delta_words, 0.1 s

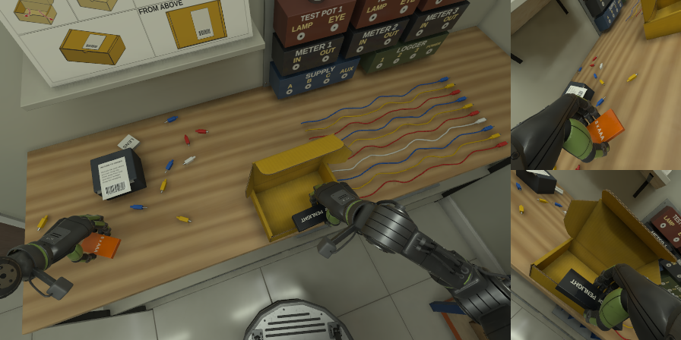R 157 631 185, 1 100 0, -44 0 90, 37, tips 15 19 124, 21 70 125, 4 71 125, -13 71 121, -27 68 109. L -390 639 112, 0 100 -1, -28 -1 -96, 42, tips 15 -14 124, 22 -71 126, 4 -71 125, -13 -70 122, -28 -90 109. Base. Camera 1539, -1 90 43, 100 1 0

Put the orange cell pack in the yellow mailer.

R left 28 near 9 cw 3 close 15t501518496i499488497m500496499r500498499l500500500 L left 1 close 14t501481497i499513497m500505498r500502499l500500500 B500500500
